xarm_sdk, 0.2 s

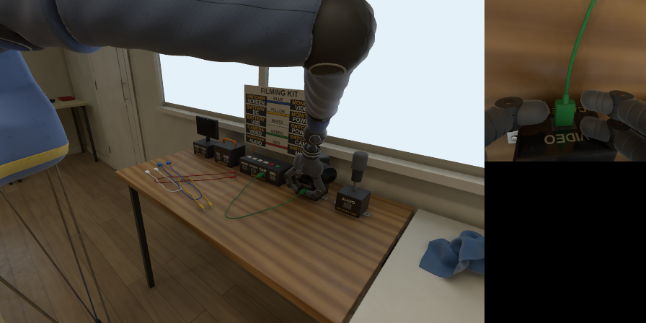R 689 -672 37, 22 13 -97, 30 93 20, 32, tips 0 -28 158, 15 25 160, -15 27 160. Base. Camera -228 -840 540, 84 39 -38, 42 -91 -1
arm.set_servo_cartesian([688.8, -671.5, 37.1, 168.6, 9.6, 160.3])
arm.set_gripper_position(177)
arm.move_thumb(0.0, -28.5, 158.3)
arm.move_index(15.2, 24.5, 159.8)
arm.move_middle(-15.2, 26.9, 160.3)
base.move(0.0, 0.0, 0.0)

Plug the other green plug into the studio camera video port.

arm.set_servo_cartesian([685.8, -670.7, 50.8, 168.4, 9.3, 160.6])
arm.set_gripper_position(151)
arm.move_thumb(0.0, -24.5, 157.8)
arm.move_index(15.2, 22.5, 159.3)
arm.move_middle(-15.2, 24.4, 159.8)
base.move(0.1, -0.1, 0.0)
